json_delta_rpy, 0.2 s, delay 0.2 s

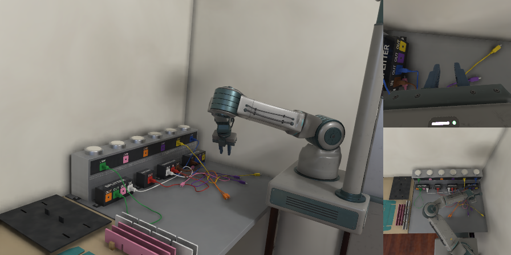R 533 -171 113, 11 -48 -87, -98 -20 -1, 30. Camera -154 1229 573, 53 -82 -22, -83 -55 8

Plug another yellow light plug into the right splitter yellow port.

{"arm": {"position": {"x": -32.4, "y": -17.5, "z": -7.6}, "rotation": {"roll": 0.0, "pitch": 0.0, "yaw": -13.4}}}
